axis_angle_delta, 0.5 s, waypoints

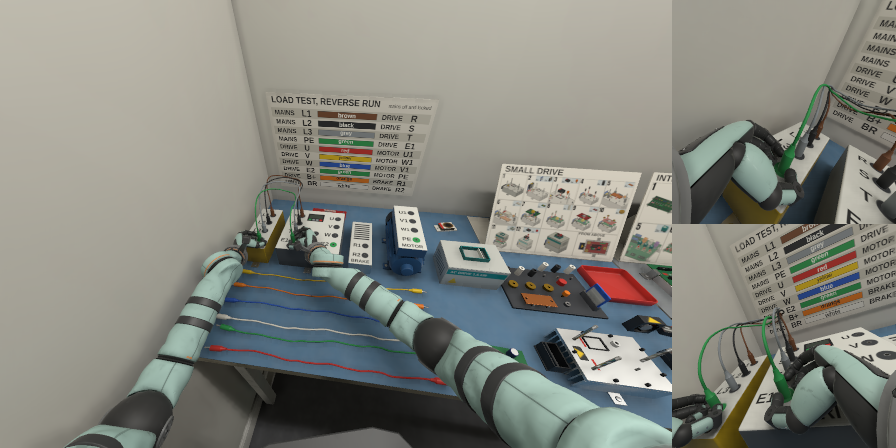R 652 65 93, 43 81 -40, 89 -45 6, 11, tips 14 23 91, 14 56 91, 5 37 62. L 680 163 81, 59 -67 -45, -74 -67 3, 11, tips 15 -23 90, 15 -56 91, 5 -38 64. Base. Head -7 36. Camera 133 -10 602, 74 -10 -66, -12 -99 1

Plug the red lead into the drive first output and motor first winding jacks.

right position: -8.9 -5.0 4.7; rotation: -0.23 0.85 0.47 0.7; thumb: 0.1 0.0 0.0; index: 0.0 0.0 0.0; middle: 0.0 0.0 -0.1
left position: -8.7 2.6 4.9; rotation: 0.50 -0.28 0.82 5.7; gripper: 1.1; thumb: 0.0 0.0 0.0; index: 0.1 -0.1 0.0; middle: 0.0 0.1 -0.2
